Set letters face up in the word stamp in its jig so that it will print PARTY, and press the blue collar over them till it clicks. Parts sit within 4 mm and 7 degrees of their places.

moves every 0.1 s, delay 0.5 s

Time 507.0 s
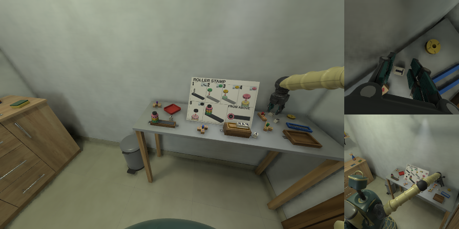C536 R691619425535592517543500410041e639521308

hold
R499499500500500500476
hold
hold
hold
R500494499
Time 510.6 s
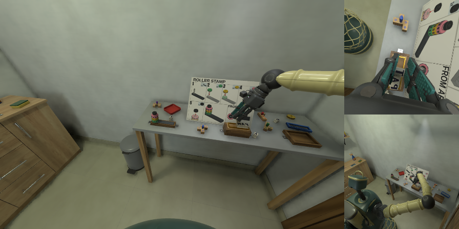C536 R591599380463593509523500597024e664524270

R501501499
R501503499
R501504499501499499500
R501504499
R501504499500500500500
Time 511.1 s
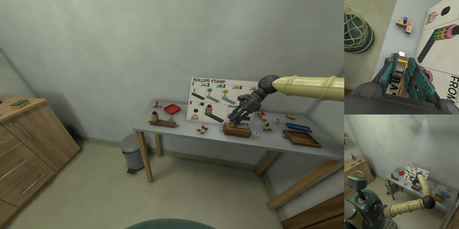C536 R591603380462592508521500598024e665525270

R501504499
R501504500
R502504500
R502504499
hold
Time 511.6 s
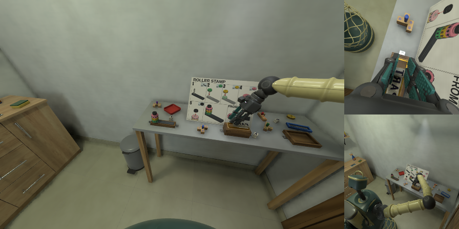C536 R592605380462592508520500598024e665526270

hold
hold
R500500500500500500500
hold
hold
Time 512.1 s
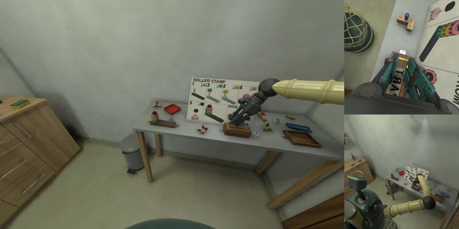C536 R592607380461592508520500598024e666527270

hold
R500500500
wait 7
R499500500500500500515
R499500500500500500511
hold
hold
R500498500
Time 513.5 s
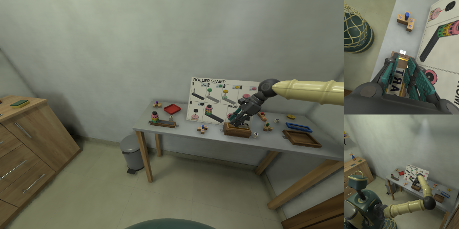C536 R592607380461592508520500598024e666527270

R501491499500500499500
R502482499
R511478496499505497503
R523480491497510495506
R534489487495515493500
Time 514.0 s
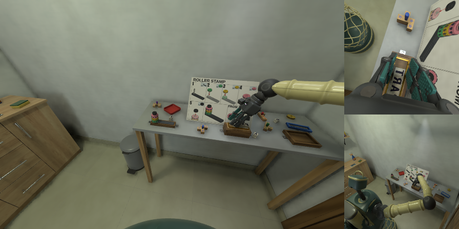C536 R592607380461592508520500598035e666527270

R542499485494519492503e505496477
R545505484494521491500e506499476
R546507483495522490503e506499476
R543511484496520491500
R538517486497518492500
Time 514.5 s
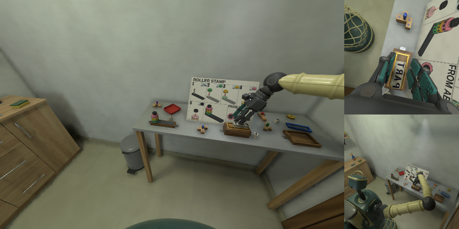C536 R599598377467594509530501595041e666523262

R528525490498513493500
R518530493499508495500
R509529497e503507502
R503523499500502499500e503508504
R500514500
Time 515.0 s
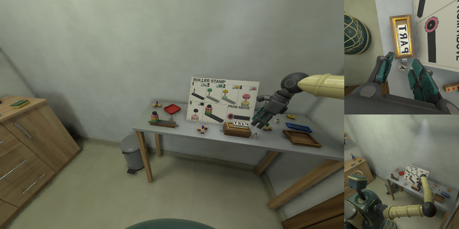C536 R622602369484598510563502578047e670524250

hold
hold
hold
R499505500500500500497
R498510500499500500494
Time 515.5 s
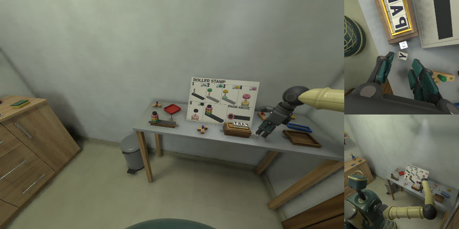C536 R629615366491599510571500570047e671526250

R498512501
R499510501500499500500
R499506500
hold
hold
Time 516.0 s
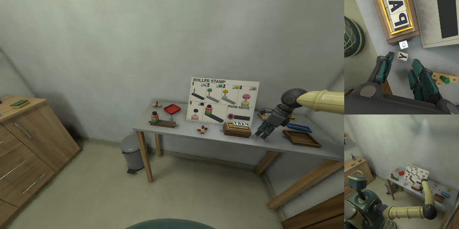C536 R629617366491599510571499570046e671527251

hold
R500499499500500500476
hold
R499499500
hold
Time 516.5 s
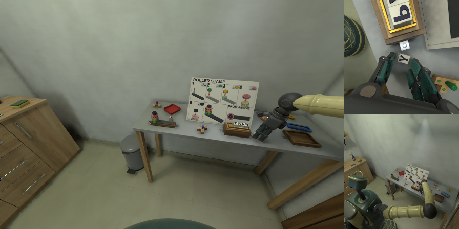C536 R628622366491599509571500571041e671527253

hold
R500500500500500500492
R500493500
R499481500e500498494
R498466500500501500500e498493492
